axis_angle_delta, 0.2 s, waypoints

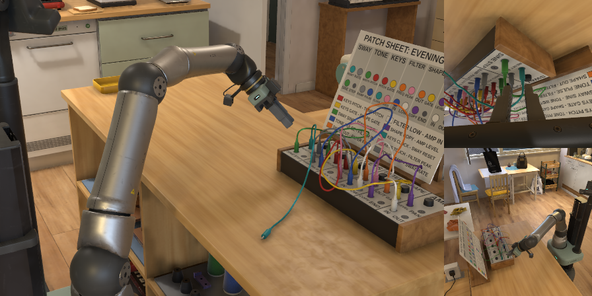R 634 218 135, 51 -47 -72, 67 74 -1, 18. Base. Camera -234 -982 677, 45 80 -39, 87 -49 0

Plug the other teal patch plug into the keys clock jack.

position: -3.7 -1.4 2.3; rotation: 0.07 0.84 0.53 8.5
base: 0.0 0.0 0.0
